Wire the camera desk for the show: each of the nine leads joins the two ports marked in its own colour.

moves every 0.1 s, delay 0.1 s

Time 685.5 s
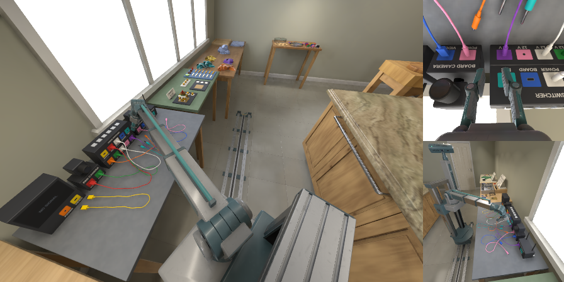C546 R361665439452587510481501402031e404617414

R487493430499495500500
R487497430499495501500
R487499429499495501500
R487500429500495501500
R487500429500494500500
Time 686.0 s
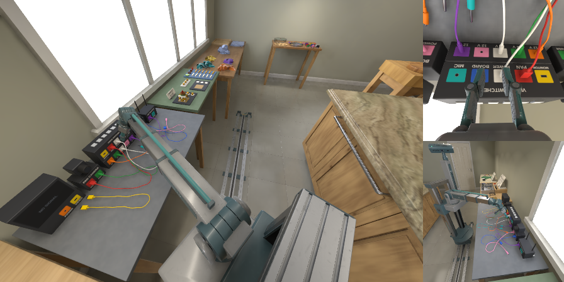C546 R355663411450587506488500401031e401615390

R487500429500494500500
R487500429500494500500
R487500429500495500500
R487500429499495500500
R487500429499495500500
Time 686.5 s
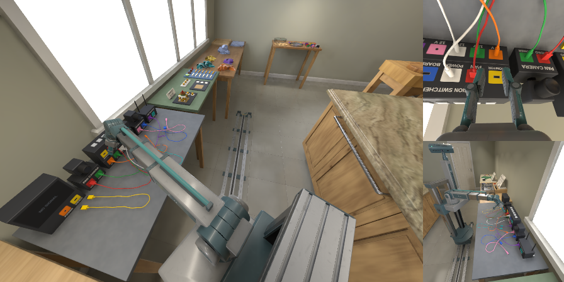C546 R350663382450587503495501400031e398615365

R487501429499494500500
R487504429500495500500
R488509430500495500500
R488517432500495500500
R489525436499495500500
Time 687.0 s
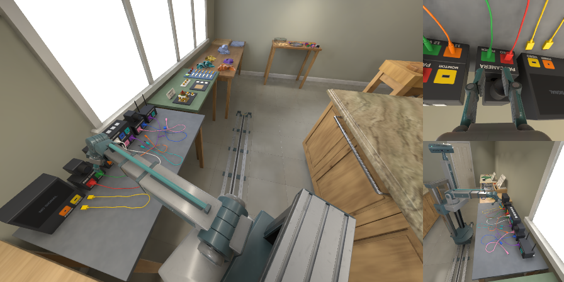C546 R345666353450587499503500400031e395618342

R489534440499496501500
R490540447499497500500
R490540458
R491533470500498500500
R494520483
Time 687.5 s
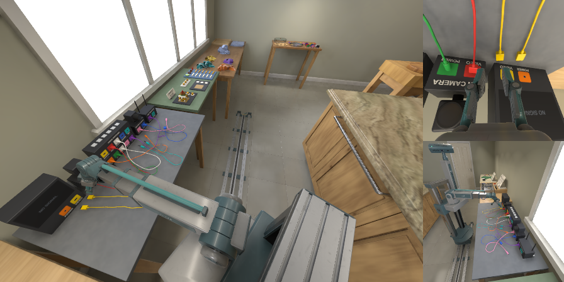C546 R341680333450587497507500400031e392630325

hold
hold
R500501500
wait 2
R496506500
R491514499
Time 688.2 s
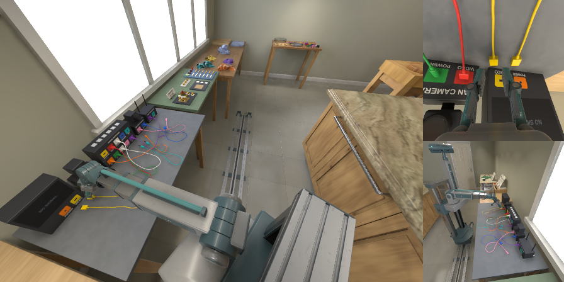C546 R340683331450587496507500400031e392632324

R485524499
R482529498
R483528499
R487523499
R492515500
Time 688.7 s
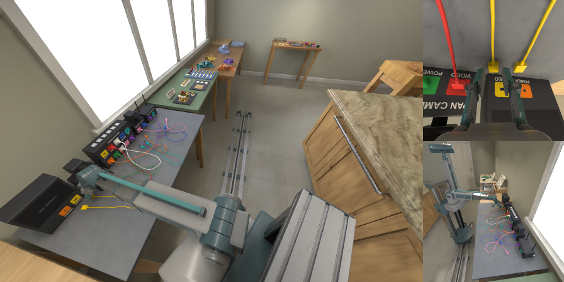C546 R334692330450587496508500400031e386641324

hold
hold
hold
hold
R500500500500501500469
hold
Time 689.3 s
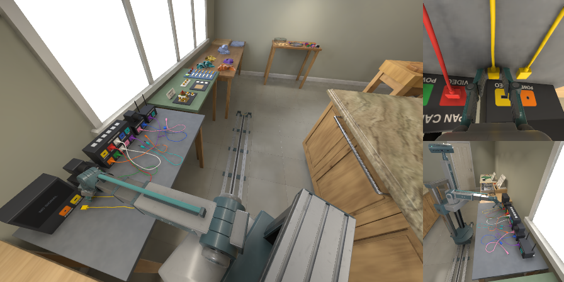C546 R333695330450587496507500400031e385642324

hold
hold
hold
hold
R501496500
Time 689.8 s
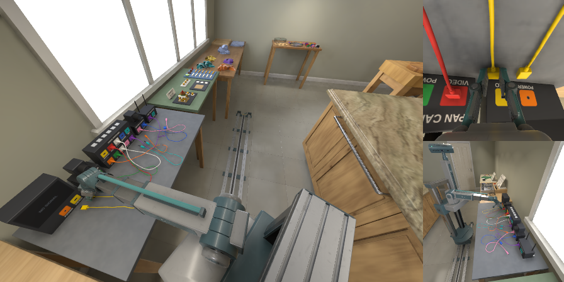C546 R333695330450587497507500400020e385642324

R506487499
R511476502
R518464510500502500500
R521459522500504500500
R522459536500507500500
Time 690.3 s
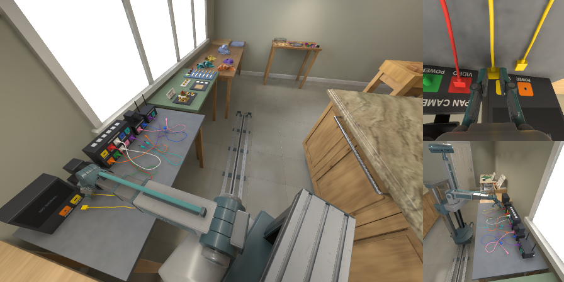C546 R338685333450587497505500400020e389634325

R520464546500510500500
R518470554500512500500
R517474557500513500500
R517477559500513500500
R517479561500513500500
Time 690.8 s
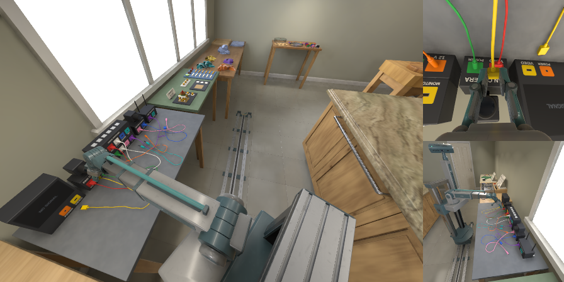C546 R345672353450587505490499401020e396623339

R517482562500512500500
R515485562500510500500
R510489559501507500500
R502493551501505500500
R491498538
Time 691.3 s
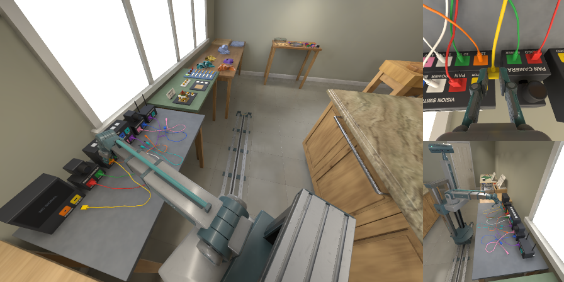C546 R350667378451587511477499403020e398618357

R485501524
hold
R493502504
hold
hold
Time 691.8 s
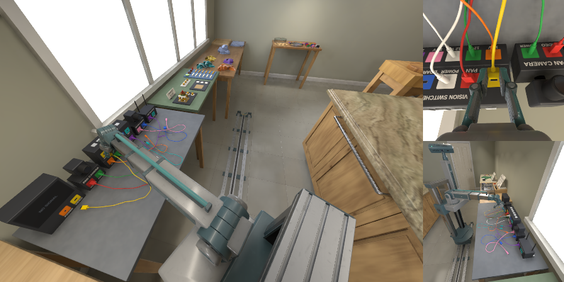C546 R346667384451586512475500403020e394619362

R500500500
hold
R499500501
R494502502
R490504503
R488503503
R488502503
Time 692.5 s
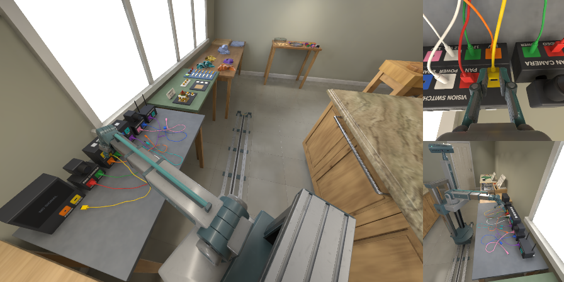C546 R344668385451587512475500403020e392619363

R488500503
R488500503
R488500503
R486500504500500500500
R486500504
